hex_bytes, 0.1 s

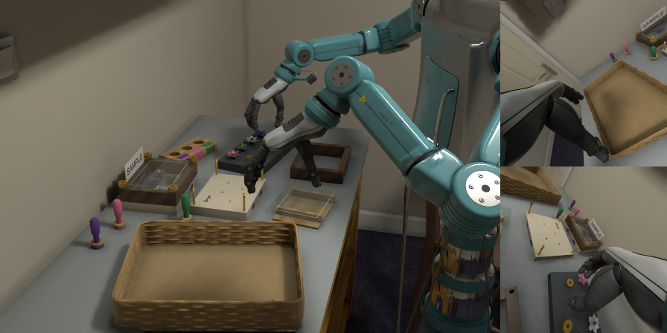R 44 630 1647, 0 100 0, -94 0 -34, 50, tips 15 15 124, 24 80 126, 6 80 125. L 58 491 993, 0 100 0, 100 0 7, 96, tips 15 12 123, 21 -106 124, 4 -106 125. Base. Camera 1547, 0 42 91, 100 1 0

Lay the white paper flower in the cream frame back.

6E47EB8798038077B77B2800800800800800800800800800800800800800800800000800800800800800800800800800800800800
